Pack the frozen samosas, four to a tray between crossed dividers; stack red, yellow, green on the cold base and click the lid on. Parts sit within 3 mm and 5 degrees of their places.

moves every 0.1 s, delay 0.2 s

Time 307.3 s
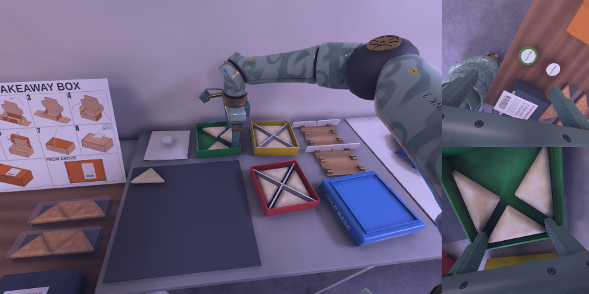C545 R508603373500600500489500599087e561528328 L383575235500600500464500593110e378542166 E479546

hold
R500497499
R499487499
R495478498500499500500
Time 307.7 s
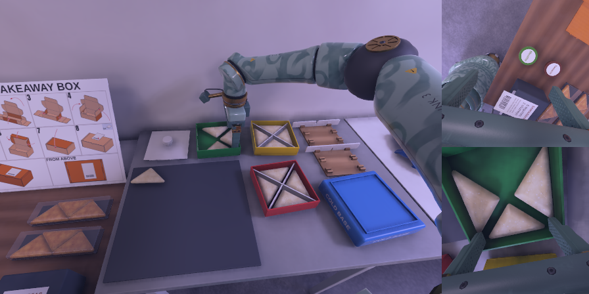C545 R508604373500600500489500599097e561528328 L383575235500600500464500593110e378542166 E479546

R483478489500490500500
R470484479500479500500
R462492473500472500500
R458497470500469501500
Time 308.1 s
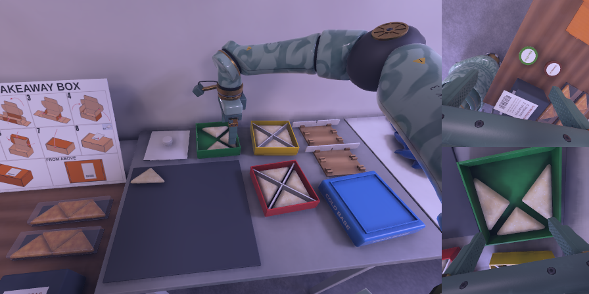C545 R503596370500600500478500598097e560524327 L383575235500600500464500593110e378542166 E479546

R456499468500468501500
R456500467500468500500
R456500468500468500500
R456499468499468501500
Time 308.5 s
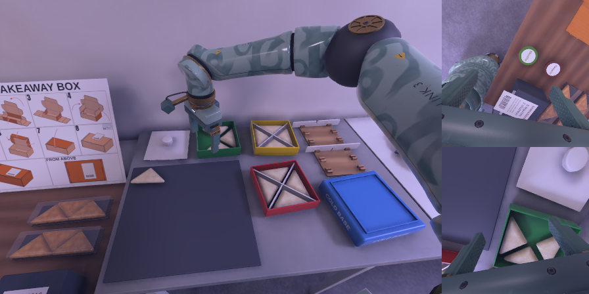C545 R484594356499600501436499577097e550522327 L383575235500600500464500593110e378542166 E479546

R456499468499468501500
R457500469500469501500
R458502470500470501500
R462503473500473501500
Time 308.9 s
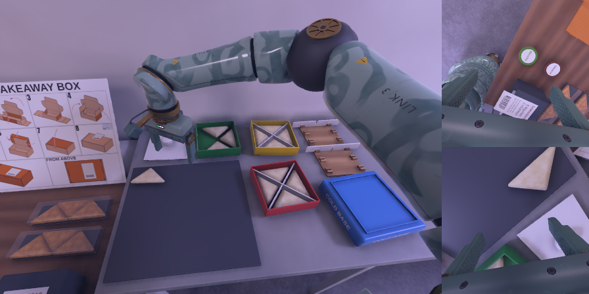C545 R465594342499600500407500537097e535522324 L383575235500600500464500593110e378542166 E479546

R472503480500480501500
R483503487500487500500
R492502493500493500500
hold
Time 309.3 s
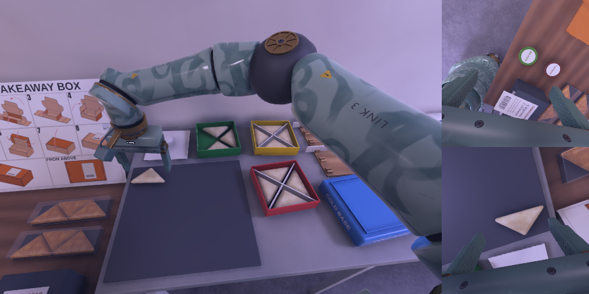C545 R450596332499600499400499502097e521524318 L383576235500600500464500593110e378542166 E479546

R500500500
hold
R500501500
R500507500501500500500
R501514501502500500500
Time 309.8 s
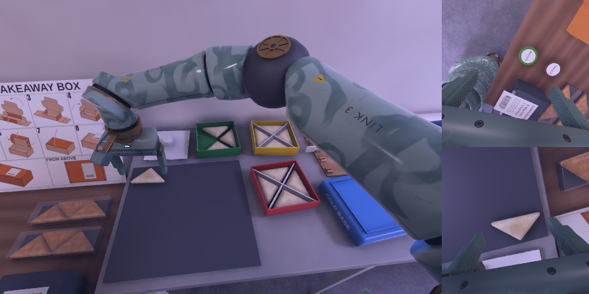C545 R449597331499600499400499498097e518525317 L383575235500600500464500593110e378542166 E479546

R500518501
R500518500
R500515500
R501512500
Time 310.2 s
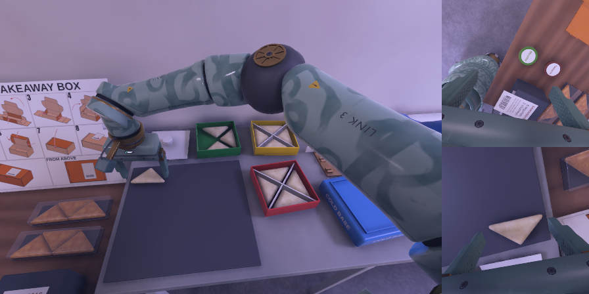C545 R449602331500600501400500498097e517528317 L383575235500600500464500593110e378542166 E479546

R501506500
hold
R500500499
hold
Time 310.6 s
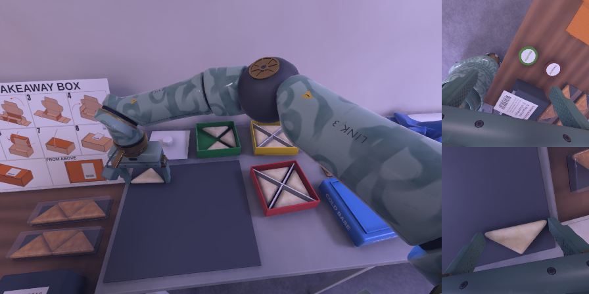C545 R449607332500600501400500498097e517532317 L383575235500600500464500593110e378542166 E479546

R500499500500500500488
R500499500
hold
hold
R501498500
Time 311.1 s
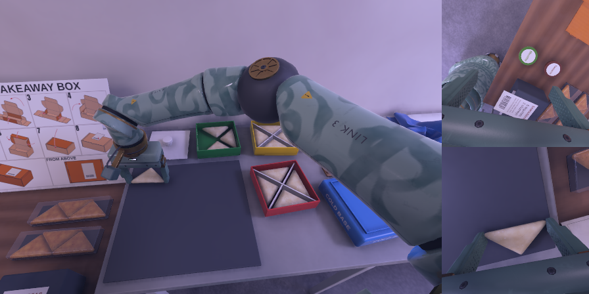C545 R449607332500600501400500498090e517532317 L383575235500600500464500593110e378542166 E479546

R500488500
R502478502500502500496
R513476513500515500500
R526480527500530500500
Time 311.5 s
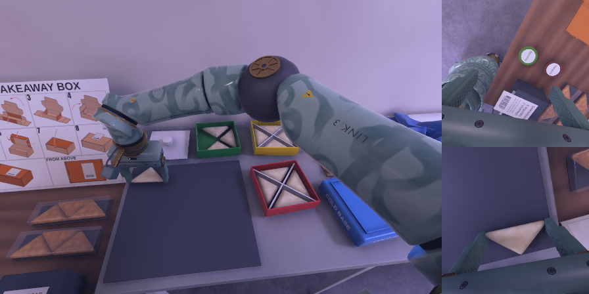C545 R449605332499600501400499498088e517530317 L383575235500600500464500593110e378542166 E479546

R534487537500539500500
R538492542500545499500
R540493543500547499500
R540493543500547500500
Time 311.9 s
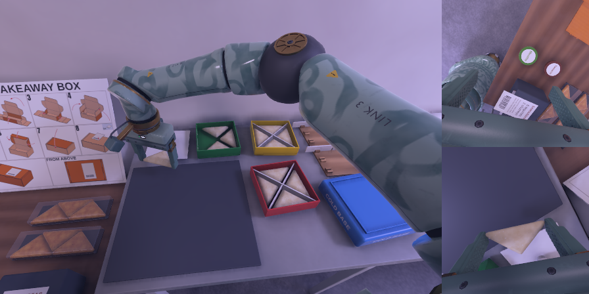C545 R458597342499600501407499537087e526525321 L383575235500600500464500593110e378542166 E479546

R539496541500545500500
R536500538500542499500
R527502529501533499500
R518503519501521499500
